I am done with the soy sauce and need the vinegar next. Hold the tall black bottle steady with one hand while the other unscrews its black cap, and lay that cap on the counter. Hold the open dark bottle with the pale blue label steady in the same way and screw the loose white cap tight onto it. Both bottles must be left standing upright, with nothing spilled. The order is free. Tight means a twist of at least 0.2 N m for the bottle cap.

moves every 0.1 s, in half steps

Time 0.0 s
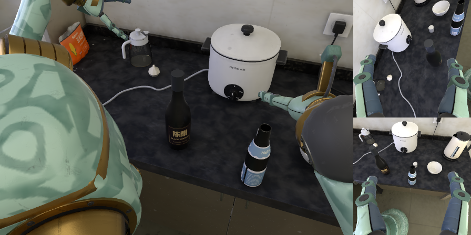C545 R538564325519550584598494482083t500451596i500549597e545584245 L469580413578558525497542409083t500550596i500451597e406603372

R498498497 L498498497
R498502497 L498500497
R499510498e501512502 L499508498e504512502
R499518498e502522503 L499518498e506524503
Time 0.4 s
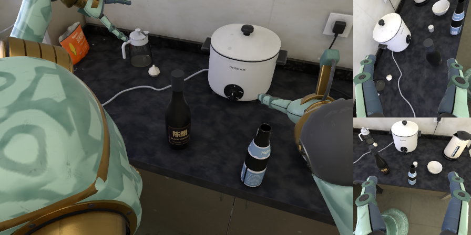C545 R538566325519550584598494482083t500450596i500549597e545585245 L469582413578558525497542409083t500550596i500451597e407604372

R499526498e502530503 L499526498e506532503
R498534497e501538502 L498536497e504538500
R498544497e500546500 L498544497e503546498
R498552497e499552498 L498550497e504550495
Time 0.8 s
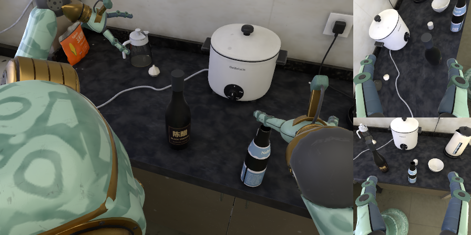C545 R538575325519550584598494482083t500450596i500549597e545594245 L469591413578558525497542409083t500550596i500451597e408612372

R499550498e499550498 L499548498e505548497
R501542497e501544502 L499540498e504544500
R498538497e503542501 L499538498e504542502
R498540497e504542502 L500540496e503542501
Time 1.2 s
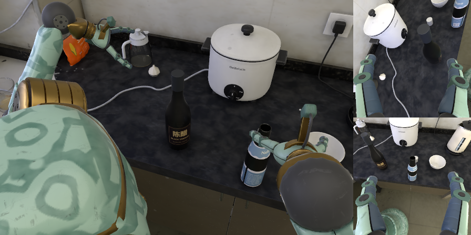C545 R538585325519550584598494482083t500450596i500549597e545604245 L469601413578558525497542409083t500550596i500451597e408623371

R499540498e504544502 L498540497e503544501
R499540498e502544503 L499542498e503544501
R498538497e504542502 L499540498e504542502
R498540497e504542502 L498538497e504542502
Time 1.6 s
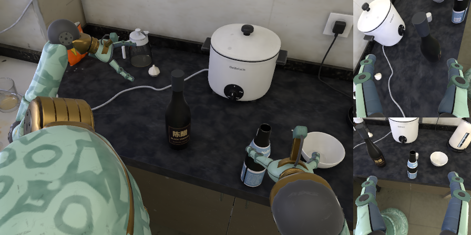C545 R538594325519550584598494482083t500450596i500549597e546614245 L469610413578558525497542409083t500550596i500451597e409632371

R499542498e503544501 L498540497e503542501
R499540498e504542502 L499540498e503542501
R498540497e504542502 L499540498e504542502
R498542497e504544502 L499540498e504542502
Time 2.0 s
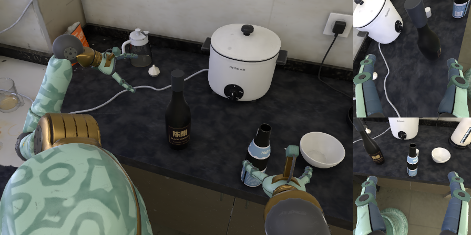C545 R538603325519550584598494482083t500450596i500549597e547623246 L469620413578558525497542409083t500550596i500451597e410642371

R499542498e505544504 L498540497e504542502
R499542498e505546504 L498542497e504544500
R498540497e505544504 L499540498e503542501
R498542497e504544502 L499542498e503542501
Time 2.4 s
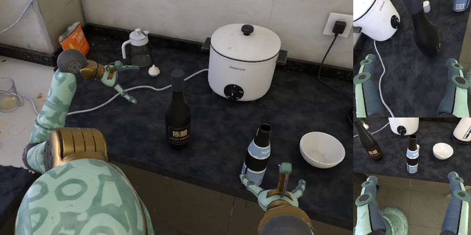C545 R538612325519550584598494482083t500450596i500549597e548633247 L469628413578558525497542409083t500550596i500451597e410652371

R499540498e506542503 L499540498e504542502
R499540498e506542503 L498540497e504544502
R499540498e507542505 L498540497e504544502
R499536498e508540507 L499536498e505540504
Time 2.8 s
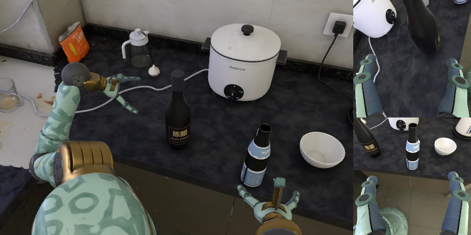C545 R538622325519550584598494482083t500450596i500549597e549642247 L469638413578558525497542409083t500550596i500451597e411661371

R501528497e509534508 L499526498e504534507
R501520497498500501500e505524504 L498516497e502522508
R499512498 L498508497e501512502
hold
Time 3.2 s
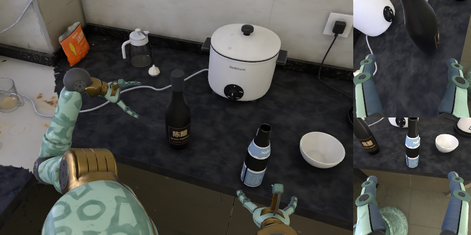C545 R538626325519551584598494482083t500450596i500549597e551647249 L469641413578558525497542409083t500550596i500451597e412667372

R499500498
hold
hold
R498518549508492502500 L506486522526522517500t500495500i500505500
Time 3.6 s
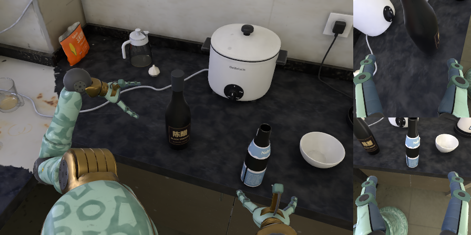C545 R538626327518550584598495482083t500450596i500549597e551647249 L469641413577559525495544411083t500550596i500451597e412667372

R496538601515484503500 L514474545550546536500
R491546621515482503500 L517470555556556542500t500495500i500505500
R483548616515482503500 L516470553553558541500t500496501i500506502
R468552606517482502500 L517468550552560539500t500481502i500529501
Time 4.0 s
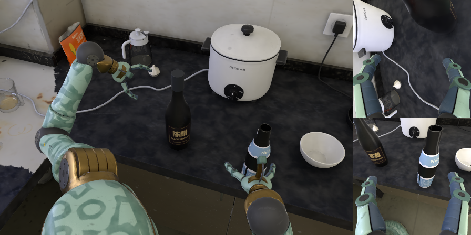C545 R535636353504540591600498496083t500450596i500549597e547658265 L473635425567572521446566447074t500543597i500458598e413653385

R453556599517484502500 L517468550551564540500t500494502i500511502
R436560590515484503500 L517468550548568539500t500482500i500529497
R427562581515482503500e450544549 L519470549547570538500t500510498i500485498
R422562577517482502500e447540544 L522466547543570535500
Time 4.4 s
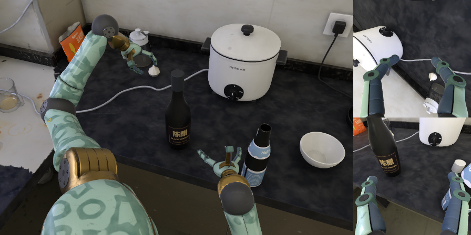C545 R521650373491529595600500509083t500450596i500549597e537669278 L477629437554583517416554507049t500533598i500474599e418637396

R421562575518484503500e443536546 L524462542539572535500i500478498
R419562576518484503500e444528548 L528458525536576535500
R425556571515484503500 L535452505533578534500
R454534540510490501500 L536456482530580531500
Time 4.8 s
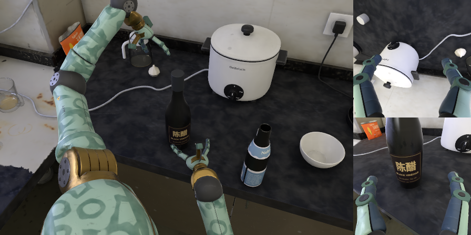C545 R505662389480517596598500521083t500450596i500549597e525675288 L483620442539591512427523564075t500543597i500457597e428620402

R484510509 L534460462527580531500
R496500498 L529464451522582531500
L528468449520582530500
L527470447516584528500
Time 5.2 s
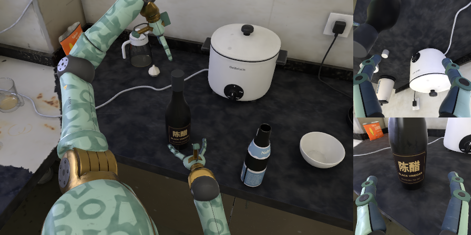C545 R504663390479517596598500521083t500450596i500549597e523676289 L490613432524597508477498597075t500543597i500457597e435610402

L527470447512586525500
L527470447508586526500e531446489
L527470447505586525500e532436484
L526470446502586524500e531434478
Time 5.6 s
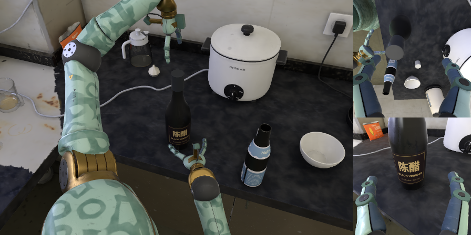C545 R504663390479517596598500521083t500450596i500549597e523676289 L496607421508600502542495591075t500543597i500457597e442598400

L525474451499580522500e533438474
L514482469498550513500e522462483
hold
L498498497
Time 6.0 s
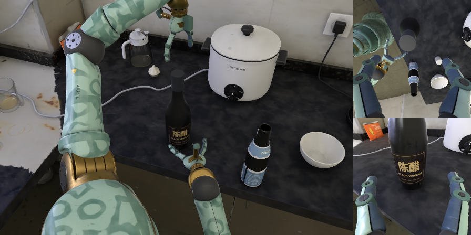C545 R504663390479517596598500521083t500450596i500549597e523675289 L499604416500600500567500574075t500543597i500457597e446590397

L499500498500500500500
L500498496
hold
hold
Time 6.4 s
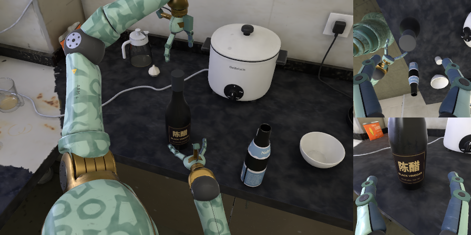C545 R504663390479517596598500521083t500450596i500549597e523675289 L499604416500600500567500574075t500543597i500457597e446590397

R500498496
R499496494 L499496494
hold
L497498495
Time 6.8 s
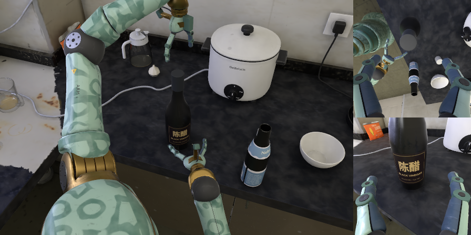C545 R504663389479517596598500521083t500450596i500549597e524676289 L499604415500600500567500574075t500543597i500457597e446590397

hold
hold
R487506533
R474514568
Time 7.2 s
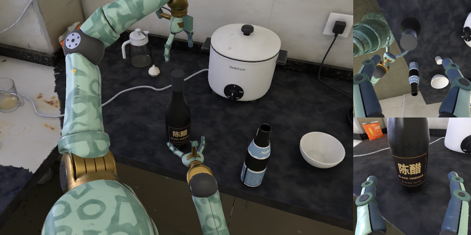C545 R502664394479517596598500521083t500450596i500549597e522675291 L499604415500600500567500574075t500543597i500457597e445590397

R473514578
R481512571
R485508559
R489506545
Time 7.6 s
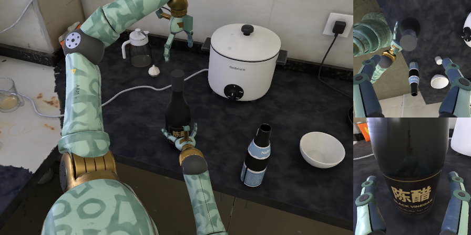C545 R498667410479517596598500521083t500450596i500549597e516669305 L498604415500600500567500574075t500543597i500457597e445590397

R492504530
R494502517
R497500506
hold
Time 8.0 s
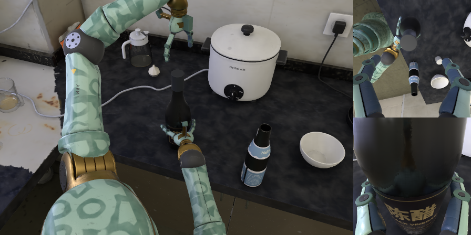C545 R498668414479517596598500521083t500450596i500549597e514666309 L498604415500600500567500574075t500543597i500457597e445590397

hold
hold
hold
Rt500508500i500488500 L493534488t500488500i500512500e480510502
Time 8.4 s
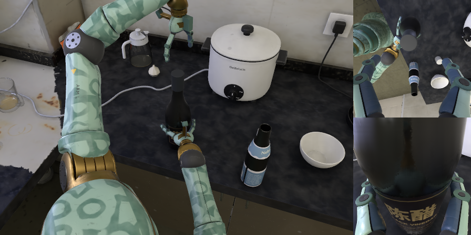C545 R498668414479517596598500521083t500451596i500549597e514665309 L498605415500600500567500574075t500543597i500457597e445590397

Rt500512500 L489568481e462520506
Rt500511500i500489500 L491574484t500489500i500512500e468528509
Ri500501500 L496568493t500495499i500512500
Rt500515503i500472501 L500560496t500497500i500512500
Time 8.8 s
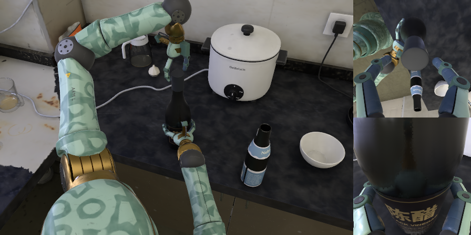C545 R497668414479517596598500521074t500458596i500543597e514666309 L497621413500600500567500574048t500530597i500472597e439596398

Rt500533499i500448488 L500548496t500497500i500512500
Rt500546491i500436470 L498528497t500495500i500510500
Rt500547490i500439471 Lt500493500i500505500
Rt500549486i500441469 L498498497t500492500i500504500
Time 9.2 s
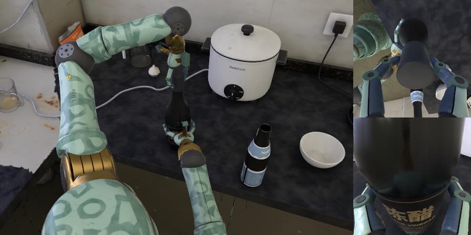C545 R498668414479517596598500521069t500458597i500538597e514666309 L497626413500600500567500574032t500525597i500482597e437599400

Lt500497499i500507498
Lt500482494i500529486
Lt500469484i500541466
Lt500464477i500542456
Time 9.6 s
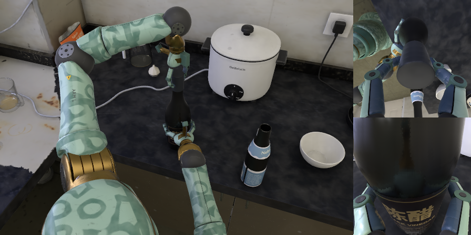C545 R498668414479517596598500521069t500458597i500538597e514666309 L497626413500600500567500574027t500522596i500484596e437599400

hold
Lt500463476i500542455
Lt500464476
hold
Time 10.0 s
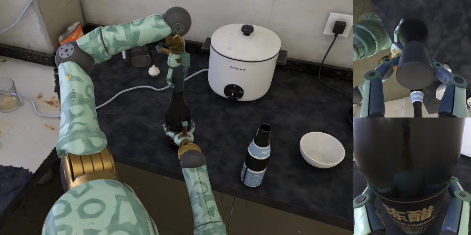C545 R498668414479517596598500521069t500458597i500538597e514666309 L497626413500600500567500574027t500522595i500484596e437599400

L499494498
hold
L498496497
hold
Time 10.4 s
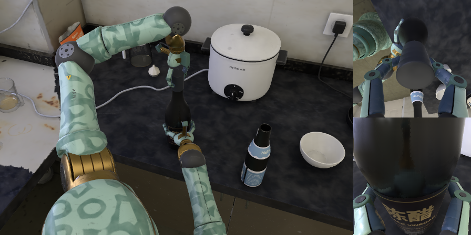C545 R498668414479517596598500521069t500458597i500538597e514666309 L497626413500600500567500574027t500522595i500484596e437599400

hold
L499496498500480500500
L499496498500458500500
L501496497500436500500
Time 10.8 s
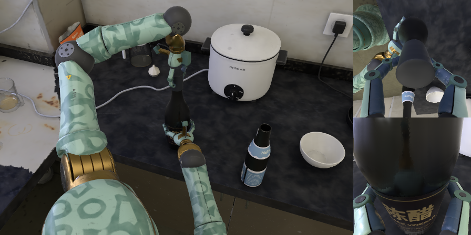C545 R497667414479517596598500521069t500457597i500538597e514666309 L497626413500600500551500586026t500521595i500484596e437599400

L502496499500418500500
L502496499500402500500
L502496499500392500500t500468479i500541456
L502498499500390500500t500482489i500526476
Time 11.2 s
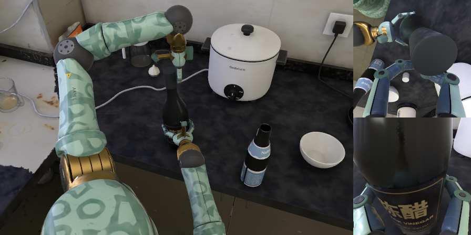C545 R497667413479517596598499521068t500457596i500536597e514666309 L498626413500600500478500598000t500505589i500501589e438596399

L500498500500388500500t500484491i500524479
L498498501500392500500t500485493i500522483
Ri500444470 L498498501500432500500t500508506i500486507
L498500497500476500500t500509506
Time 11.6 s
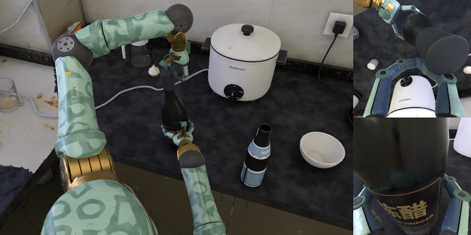C545 R497667413479517596598499522069t500455595i500535597e514666309 L498625414500600500426500567000t500508595i500499593e438593397

Lt500510505
Rt500551488i500446471 Lt500508503
R498498497500500500500 L498498497500500500500t500506501
Li500499500
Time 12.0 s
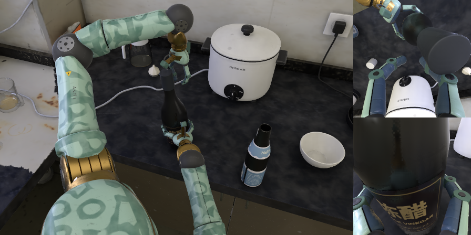C545 R497667413479516596598498522068t500455595i500535597e514666309 L498625414500600500425500566016t500515598i500488597e438593397

R501498497t500552487
hold
L498498497t500501500
L501498497t500509499i500492500
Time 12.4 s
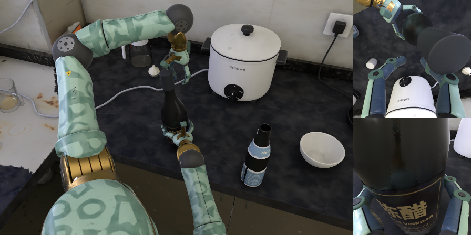C545 R497667413479516596598498522068t500455595i500535597e514666309 L499625414500600500425500567017t500515598i500488597e438593397

L511498499t500523498i500480500
L518498499t500535495i500473500
L523496500t500532494
L526492501t500512498
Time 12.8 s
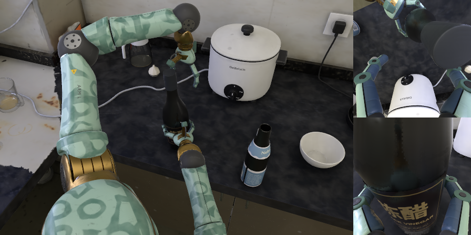C545 R497668413479517596598499522068t500456595i500535597e515666309 L502625415500600500425500567070t500546594i500465598e442591397

L525484499t500496502
L521472500502504499500t500490503
L509452499502518499500t500493502
L496438498500540500500
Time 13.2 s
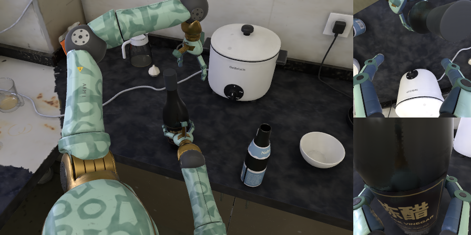C545 R497668413479517596598499522068t500457595i500536597e514666309 L507617415500600500433500574070t500541596i500460597e447587395

L484440496500570500500
L474450494500592500500
L468460493500602500500e485494495
L467470491502604499500e481486488
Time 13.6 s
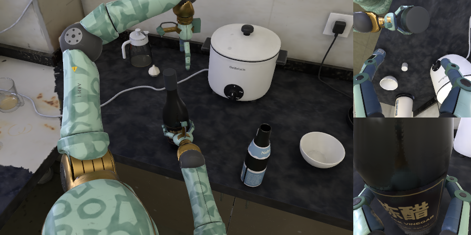C545 R497668413479517596598499522068t500457595i500536597e514666309 L501607415500600500495500600070t500541596i500460597e446585394

L471480489503606501500e481486488
L479488491501604502500e488496495
L489492493500600500500
L495496496500584500500
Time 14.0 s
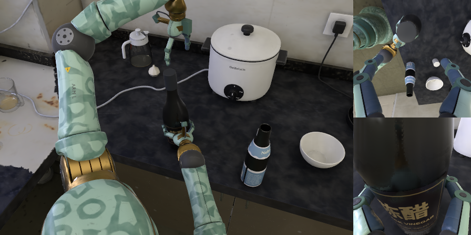C545 R497668413479517596598499522068t500457595i500536597e514666309 L498605414500600500565500576070t500541596i500460597e442584393

L498498497500546500500
L498498497500514500500
hold
hold
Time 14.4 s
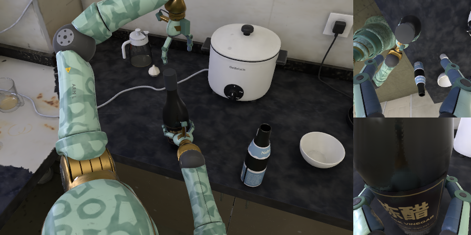C545 R497668413479517596598499522068t500457595i500536597e514666309 L497605414500600500574500567070t500541596i500460597e442585393

hold
hold
L500500496
hold
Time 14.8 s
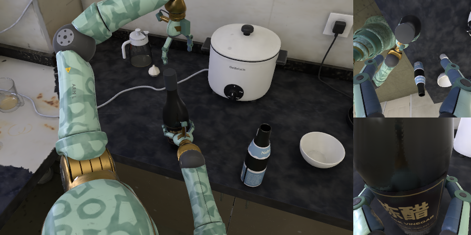C545 R497668413479517596598499522068t500457595i500536597e514666309 L498605414500600500574500567070t500541596i500460597e442585393

hold
Rt500550489i500448476
Rt500523501i500472496
Rt500499500i500501500
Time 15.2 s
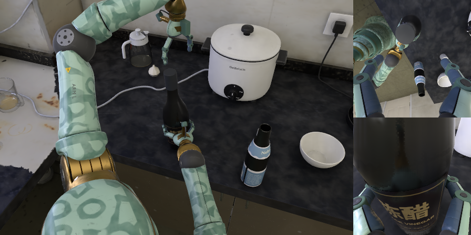C545 R497668413479517596598499522069t500457595i500538597e514666309 L498605414500600500574500567070t500541596i500460597e442585393

Rt500497499i500502500
Rt500495499i500503500
Rt500493500i500506501
Rt500497501i500506501
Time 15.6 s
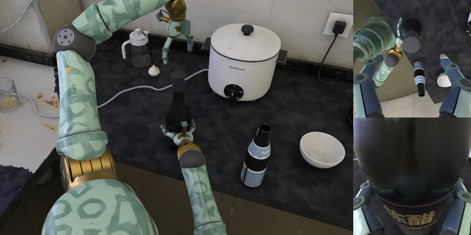C545 R497668413479517596598499522083t500451595i500545597e514666309 L498605414500600500574500567070t500541596i500460597e442585393

Rt500501502
Ri500502500
Rt500503501
Ri500499500
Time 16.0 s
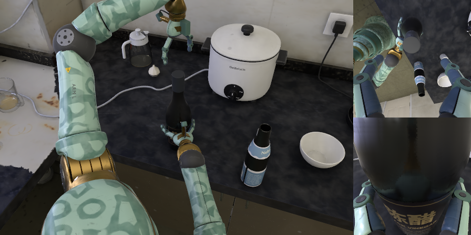C545 R497668413479517596598499522083t500453596i500549597e514666309 L498605414500600500574500567070t500541596i500460597e442585393

Ri500498500
hold
Rt500502500i500498500 Lt500498501i500502500
R500498496t500512500i500488500 L499520494t500490500i500507500
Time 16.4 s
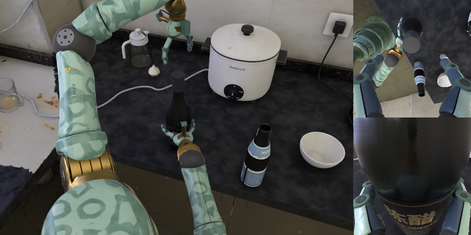C545 R497668413479517596598499522082t500454596i500547597e514666309 L498605414500600500574500567070t500541596i500460597e442585393

R500498493501500497500i500488500 L499550491t500486501i500521500
Rt500510500i500494501 L500564493t500496500i500504500
Rt500510502i500482503 L499566494i500503500
Rt500526499i500455494 L498562497t500504499i500497499
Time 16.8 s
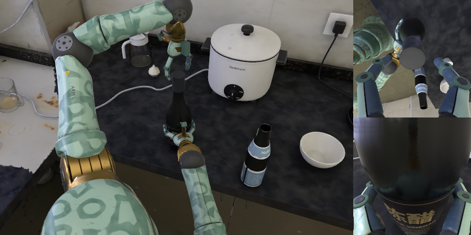C545 R497668413479517596598498522071t500461596i500543596e515666309 L498618413500600500574500567051t500533597i500471597e439592397

Rt500542491i500437475 L498556497t500500499
Rt500545488i500437471 L498536497t500497500
Rt500546485i500439469 L498512497t500498500
Lt500498500
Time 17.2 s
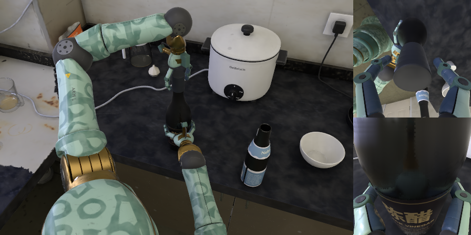C545 R497668413479517596598498522068t500461597i500540597e515666309 L498626413500600500574500567051t500532596i500470597e437596398

hold
Lt500499500
hold
Lt500499500i500503500
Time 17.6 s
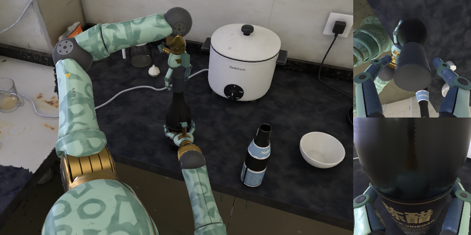C545 R497668413479517596598498522068t500461597i500540597e515666309 L498626413500600500574500567050t500531596i500470597e437596398

L499498498t500489500i500512500
Li500512500
L497498499t500490500i500511500
Lt500494499i500510498
